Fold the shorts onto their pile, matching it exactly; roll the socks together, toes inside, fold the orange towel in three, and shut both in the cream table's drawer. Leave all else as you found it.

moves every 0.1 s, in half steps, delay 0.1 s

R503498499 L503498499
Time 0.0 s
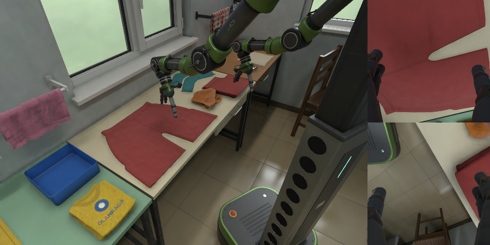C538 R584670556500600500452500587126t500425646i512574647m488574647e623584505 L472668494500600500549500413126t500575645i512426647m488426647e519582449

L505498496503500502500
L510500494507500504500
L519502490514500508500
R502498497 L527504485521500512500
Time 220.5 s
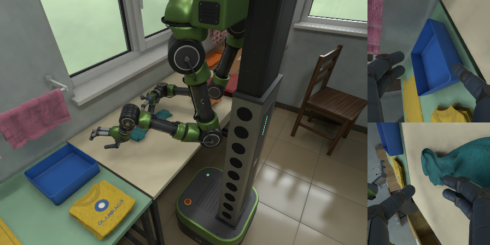C538 R434688501465553423521585549041t500470646i512528647m488529647e538659527 L399670430410544506544589514071t500544646i512456647m488457647e522658430

R492490474529502486500i500503500m500503500
R491490472531502486500t500496500i500504500m500504500
R489490471534502485500i500504500m500504500
R489492471536502486500t500496500i500504500m500504500
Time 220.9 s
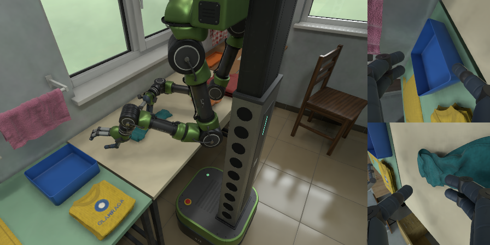C538 R432687497470570435529572564050t500466646i512533647m488533647e538659524 L399669430410544506544589514071t500544646i512456647m488457647e522658430

R489494471536502486500t500496500i500504500m500504500
R487494470534502485500t500496500i500504500m500504500
R487496470534502485500t500496500i500504500m500504500
R487498467534504485500t500496500i500504500m500504500
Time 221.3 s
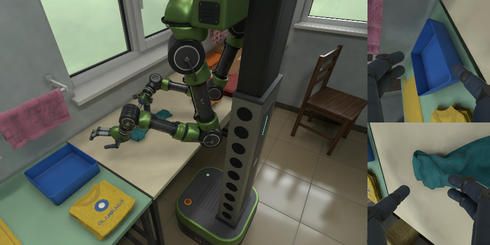C538 R430687492476583450535555576057t500462646i512536647m488536647e535658523 L399670430410544506544589514071t500544646i512456647m488457647e522658430

R486504464534504485500i500504500m500504500
R483508461533504482500t500496500i500504500m500504500
R482514460533504482500i500504500m500504500
R482518460533504482500t500496500i500504500m500504500
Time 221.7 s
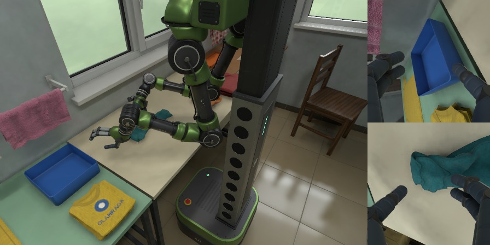C538 R427688486486595472542531585067t500458646i512541647m488541647e526655518 L399670430410544506544589514071t500544646i512456647m488457647e522658430

R484522463533502482500t500497500m500504500
R487526467532502484500t500496500i500504500m500504500
R489526475531502486500
R494528483529504486500
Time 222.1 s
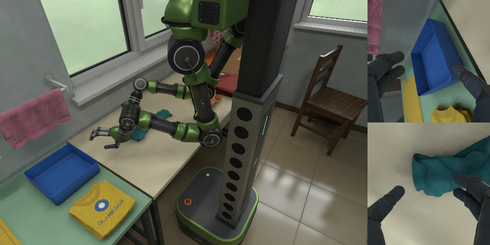C538 R424693480497600493546508589075t500454646i512545647m488546647e517651512 L398670429410544506544589514071t500544646i512456647m488457647e522658430

R498530492518502492500
R502534497
R502534501
R503532502500500500500
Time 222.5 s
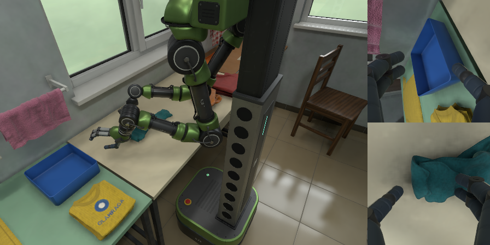C538 R423698478502600504547496588077t500453646i512546647m488546647e515650510 L398670429410544506544588515071t500544646i512456647m488457647e522658430

R502528501
R503520499
R503512499
hold
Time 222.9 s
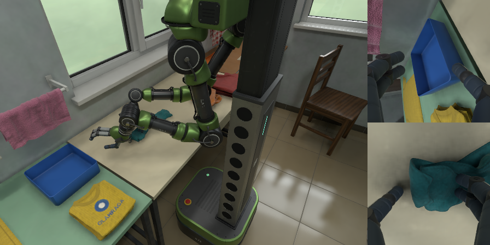C538 R423703478502600504547496588078t500453646i512547646m488547647e515650510 L399670430410544506544589514071t500544646i512456647m488457647e522658430

hold
Rt500499500
Ri500499501
Rt500501500
R503506502t500504500i500496501m500497500
R505506503t500509500i500492501m500493500
R506506506t500514499i500488500m500489500
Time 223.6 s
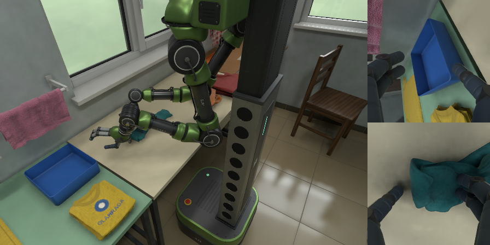C538 R423703478502600505547495588077t500453645i512548646m488547647e515650510 L399670429410544506544589514071t500544646i512456647m488457647e522658430

R506506506t500514498i500487499m500488499
R506506506t500514498i500484499m500486499
R505506503500500500500t500496501i500496501m500498500
R505504503i500498501
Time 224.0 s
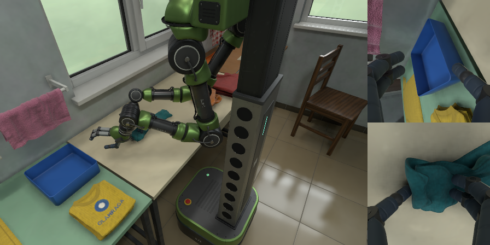C538 R424704479502600505547495588049t500470644i512538645m488535646e515650510 L399670430410544506544589514071t500544646i512456647m488457647e522658430

R505504503t500494502i500498502m500501501
R506506506t500498500
R506506506t500502500i500496501m500497500
R506506506t500503500i500498500m500498500
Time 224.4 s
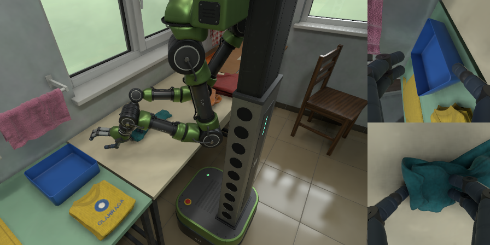C538 R424703479502600505547494588056t500463646i512536646m488536647e515650510 L398670429410544506544589514071t500544646i512456647m488457647e522658430

R506506506t500508499i500495500m500495499
R506506506500500500500t500513497i500491499m500491498
R506506506t500513497i500490499m500491498
R506506506t500513497i500488499m500489499
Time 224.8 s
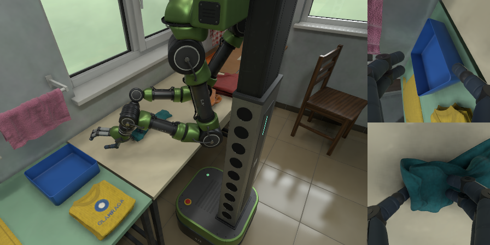C538 R424703480502600506547494588040t500473644i512532645m488529645e516650511 L398670430410544506544589514071t500544646i512456647m488457647e522658430

R507504504499500497500i500490499
R507504504t500495503i500502502m500503502
R505504503501500498500t500498502i500500501m500500501
R505504503t500494503i500500502m500501501
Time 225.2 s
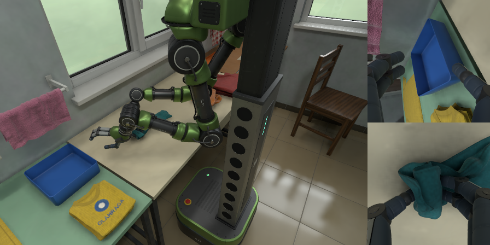C538 R425704481503600506547493588026t500481643i512525645m488523645e516650511 L398670430410544506544589514071t500544646i512456647m488457647e522658430

R507504504t500500501i500501501
R508504507500500500500t500506498i500497500m500496499
R508506507501500498500t500509498i500495500m500494499
Rt500513496i500492499m500490498
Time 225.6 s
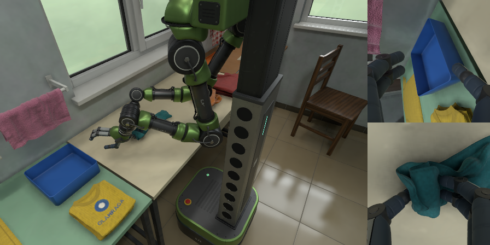C538 R425703481503600507547492588028t500478645i512523645m488522646e516650511 L398670429410544506544589515071t500544646i512456647m488457647e522658430

R507504504501500498500t500509497m500493498
R505504503501500498500t500497502i500501502m500501501
R505504503504500498500t500496503i500500502m500500502
R505504503504500498500i500500502
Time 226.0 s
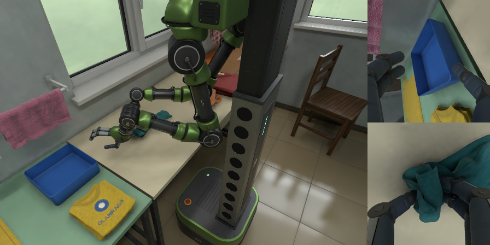C538 R426704482504600509547491588012t500488642i512518644m488516644e516650511 L399669430410544506544589514071t500544646i512456647m488457647e522658430

R506504506504500498500t500501502i500499502m500498502
R506504506504500498500t500503501i500498502m500497501
R506506506504500498500i500498501
Rt500504500i500497501m500496500
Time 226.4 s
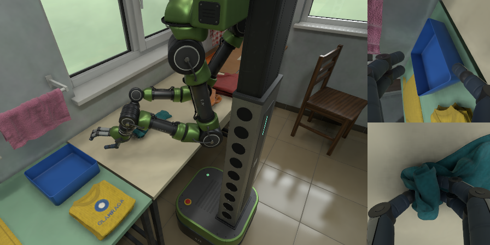C538 R426703483505599511547488588014t500484645i512517646m488515647e515650510 L399670429410544506544589515071t500544646i512456647m488457647e522658430

Ri500496501
hold
R505506503i500495500
Rt500505498i500498499m500496499
Rt500509497i500495498m500493498
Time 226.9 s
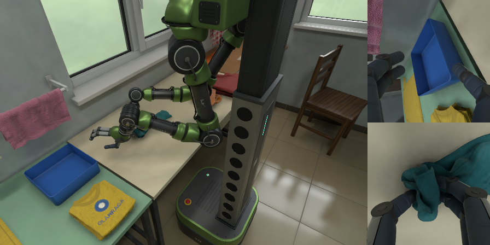C538 R426703483506599512547486587009t500486646i512514647m488512647e515650510 L399670430410544506544589514071t500544646i512456647m488457647e522658430

Rt500513495i500492497m500490496
Rt500515493i500489496m500488495
Rt500501500i500500501m500498500
Rt500505498i500496499m500494498
Rt500511495i500492497m500489496
Rt500515493i500489496m500487494
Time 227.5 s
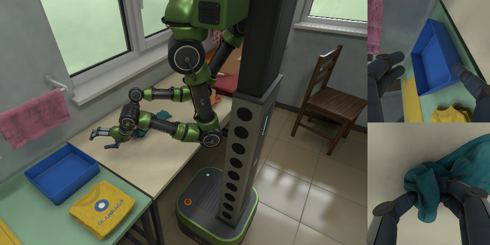C538 R426703483506599512547486587004t500490644i512513645m488511647e515650510 L398670430410544506544589514071t500544646i512456647m488457647e522658430

Rt500514493
hold
hold
hold
Rt500513494
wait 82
R503500502497500501500t500516492i500487495m500485493
R505496503492500502500t500522487i500482492m500480490
R505490503487498506500t500523487i500482492m500479490
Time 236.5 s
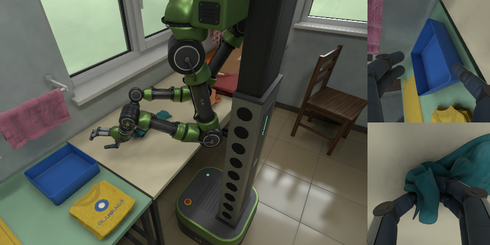C538 R426703483505599511547488588002t500492644i512512645m488510646e516650511 L398670429410544506544588514071t500544646i512456647m488457647e522658430

R504482505483498509500i500482492
R505476507481498510500
R507474508480500511500t500522487
R507476511478500510500
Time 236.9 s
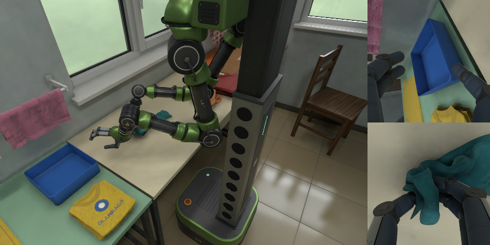C538 R426700484500600501546499589002t500492643i512511645m488510646e519652513 L398670430410544506544589514071t500544646i512456647m488457647e522658430

R507480511477498512500
R506484513477498512500
R510488515478498510500
R510488519480500511500
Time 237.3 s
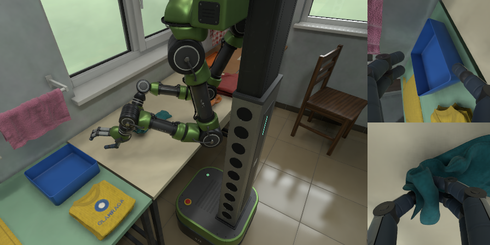C538 R427697485493599487545515588001t500492643i512511645m488509646e524654516 L398670430410544506544589514071t500544646i512456647m488457647e522658430

R513490521480500511500
R514490524480500511500
R515494527481500510500
R513496526482500508500
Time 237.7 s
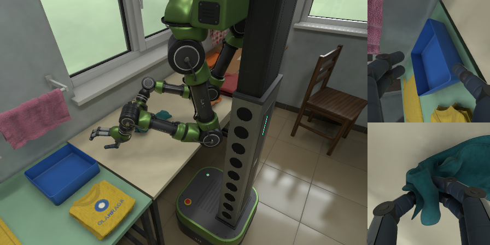C538 R429695489486596475543529586001t500492643i512511645m488509646e529656519 L398670430410544506544589514071t500544646i512456647m488457647e522658430

R512498523484500507500
R511502520490500506500
R511506520494500503500
R511510518495500501500
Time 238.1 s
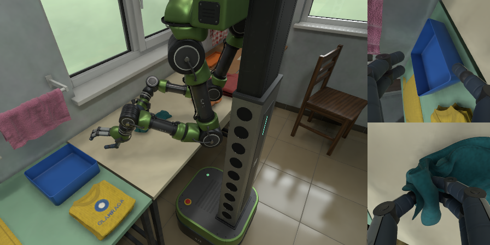C538 R431695494482592466542538582001t500492643i512511645m488509646e534658522 L398670430410544506544589514071t500544646i512456647m488457647e522658430

R509514517495500501500
R509516517496500502500
R508518514
R507514511497500501500
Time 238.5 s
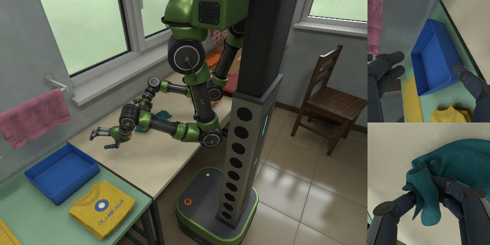C538 R432698496482591464541541581001t500492643i512511645m488509646e536658522 L398670430410544506544589514071t500544646i512456647m488457647e522658430

R507512508
hold
hold
hold
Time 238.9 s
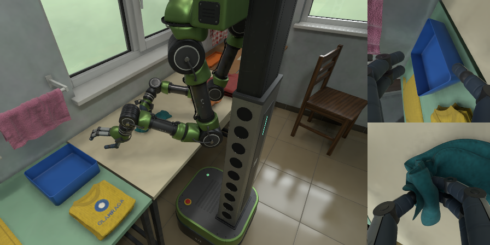C538 R433700498482591463541541581001t500492643i512511645m488509646e536658523 L399670430410544506544589514071t500544646i512456647m488457647e522658430

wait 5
R502498501502500501500
R502498504503500499500t500496502i500500502m500502501
R504500505505500499500t500495503
R504498505509500496500t500492503i500503502m500505501
R504498505510500494500t500493501m500504500
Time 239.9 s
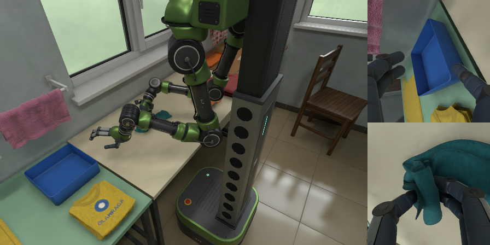C538 R433700498482592465542539582007t500488646i512512647m488511647e536658523 L399670430410544506544589514071t500544646i512456647m488457647e522658430

R504498505512500495500t500494500i500504500m500505500
R506498506512500495500m500503500
R506498506513500494500i500503500m500503500
R506498506513500494500i500504500m500503500
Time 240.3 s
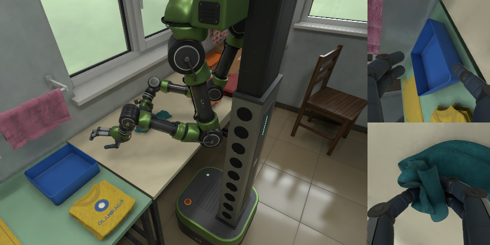C538 R434700499485595472543532585017t500481646i512515647m488516647e536658522 L398670430410544506544589514071t500544646i512456647m488457647e522658430

R506498506513500494500t500498500i500504500m500503500
R506498506513500494500t500497499i500504499m500504499
R506496506516500493500
R506496506517500491500t500496500i500504500m500504500
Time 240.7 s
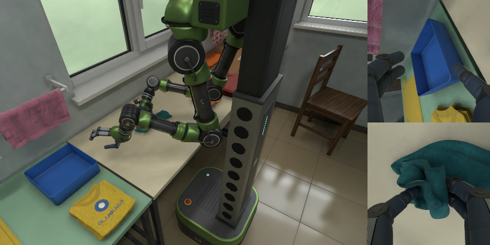C538 R435700501490597480544523587023t500479646i512519647m488519647e534658522 L398670430410544506544589514071t500544646i512456647m488457647e522658430

R504496505517500491500t500496500i500504500m500504500
R504496505517500491500t500495500i500505500m500505500
R504496505516500493500i500504500m500504500
R504494505516500493500t500496500i500505500m500505500
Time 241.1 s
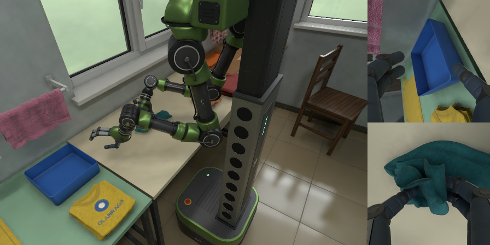C538 R435699502495599490545511589033t500474645i512524646m488524646e532657521 L398670430410544506544589514071t500544646i512456647m488457647e522658430

R504494505517500491500t500496500i500504500m500504500
R502494504518500492500t500496500i500505500m500504500
R502494504519500490500t500496500i500504500m500504500
R503492502522500490500t500497500i500504500m500504500
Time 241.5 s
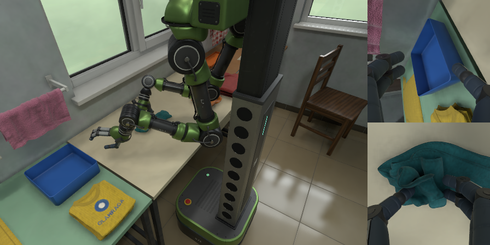C538 R436698503500600501545499589042t500470645i512529647m488529646e529656520 L398670430410544506544589514071t500544646i512456647m488457647e522658430

R503490502523500488500t500496500i500504500m500504500
R503490502523500488500
R503490502522500490500t500497500i500503500m500503500
R503488502521500491500t500498500
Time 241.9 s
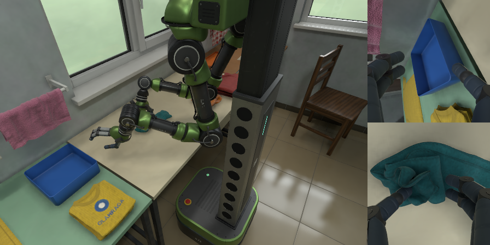C538 R436697504508598517544481588050t500466645i512533647m488533646e524654517 L398670430410544506544589514071t500544646i512456647m488457647e522658430

R503490502519500490500t500498500i500502500m500503500
R502490501516500493500i500502500m500502500
R502492501512500495500
R503494499506500497500t500499500
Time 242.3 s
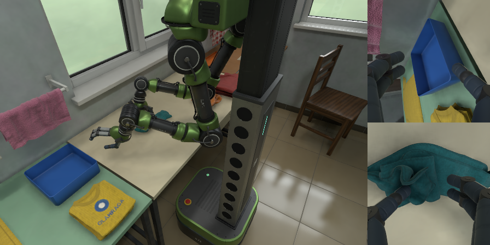C538 R436695504513595527543470585054t500464645i512535647m488535646e521653515 L398670429410544506544589514071t500544646i512456647m488457647e522658430

hold
hold
hold
R501494498499500502500t500499500i500501500m500501500
R499488497496500502500t500497500i500503500m500503500
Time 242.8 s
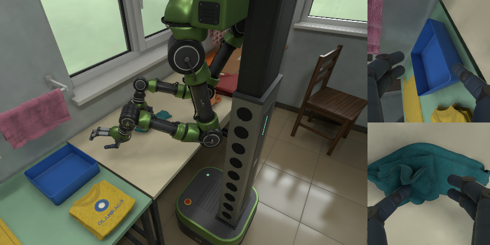C538 R436695504514595528543469585055t500464645i512535646m488535646e520653515 L398670430410544506544589514071t500544646i512456647m488457647e522658430

R499480495494500503500
R497474494491500504500t500496500i500504500m500504500
R494474490488500505500t500496500i500504500m500504500
R494478487487500506500t500496500i500504500m500504500
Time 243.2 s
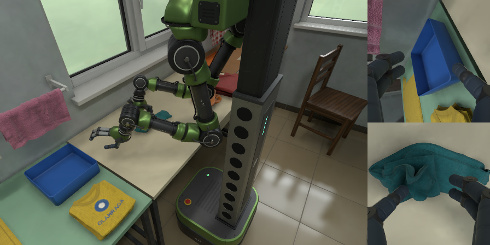C538 R436692503512596525543472586060t500461645i512538646m488538646e520653515 L398670430410544506544589514071t500544646i512456647m488457647e522658430

R493488484487500506500t500496500i500505500m500505500
R495496481487500506500t500496500
R494504478487500506500t500495500i500505500m500505500
R496506475489500507500
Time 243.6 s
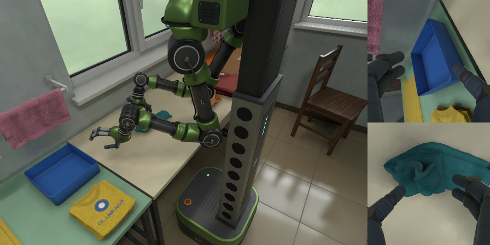C538 R434690500509598517544481588070t500456645i512543647m488543646e520653515 L398670430410544506544589514071t500544646i512456647m488457647e522658430

R498510476489500507500t500495500i500505500m500505500
R501510478489500507500
R502512485490500506500t500496500i500505500m500505500
R503514490491500504500t500497500
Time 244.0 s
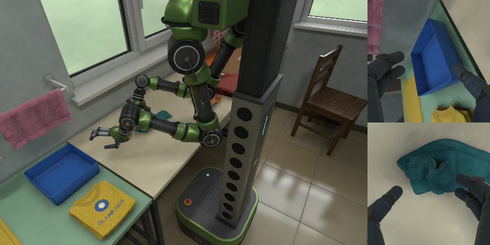C538 R433692495504600509545490589080t500450645i512548647m488548646e523654516 L398670429410544506544589514071t500544646i512456647m488457647e522658430

R502518497
R503522499
R502526501
R502530501
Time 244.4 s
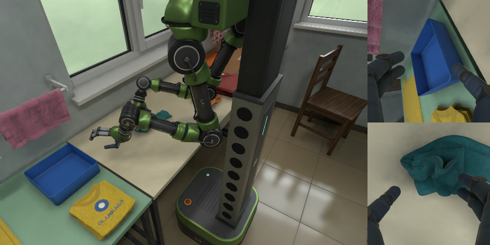C538 R433695494503600506545493589085t500448645i512551647m488551646e524654516 L398670430410544506544589514071t500544646i512456647m488457647e522658430

R502532501
R503532499
R504526500
R503520499
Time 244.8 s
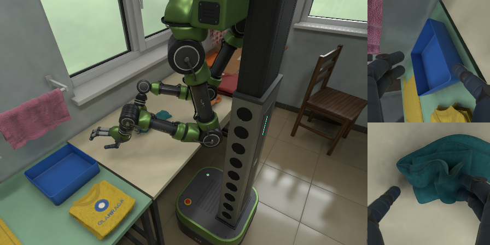C538 R433700494503600506545493589086t500448645i512551647m488551646e524655516 L398670430410544506544589514071t500544646i512456647m488457647e522658430

hold
R502504501
hold
hold
